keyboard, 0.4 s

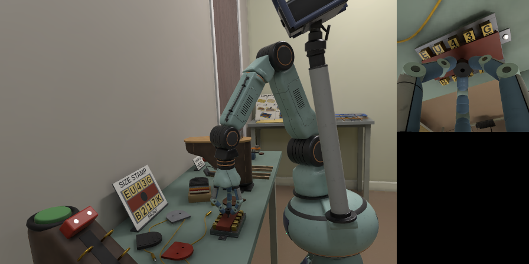R 69 423 879, -1 100 2, 96 1 28, 21, tips 0 -19 146, 16 9 147, -17 9 146. Base. Camera 485, -1 17 99, 100 8 0

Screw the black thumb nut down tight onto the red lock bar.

> f2 x15
